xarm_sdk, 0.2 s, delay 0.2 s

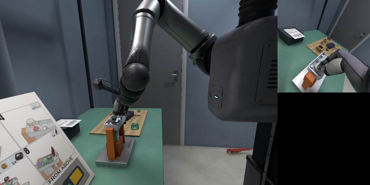R 414 -53 142, 41 5 -91, 14 -99 1, 0, tips 15 34 104, 15 41 105, 5 37 56, -8 35 50. Base. Camera 260 361 329, 15 -97 -21, -99 -15 -4
arm.set_servo_cartesian([414.0, -52.7, 142.4, 179.5, -24.3, 8.2])
arm.set_gripper_position(0)
arm.move_thumb(15.4, 34.5, 103.7)
arm.move_index(14.8, 40.5, 104.7)
arm.move_middle(5.2, 36.6, 55.6)
arm.move_ring(-8.5, 34.7, 49.6)
base.move(0.0, 0.0, 0.0)

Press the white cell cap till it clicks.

arm.set_servo_cartesian([415.4, -53.0, 138.8, 179.7, -23.1, 8.1])
arm.move_thumb(16.7, 59.9, 90.8)
arm.move_index(20.0, 15.0, 89.1)
arm.move_middle(5.2, 37.1, 53.2)
arm.move_ring(-8.5, 36.0, 47.0)
base.move(-0.1, -0.1, 0.0)
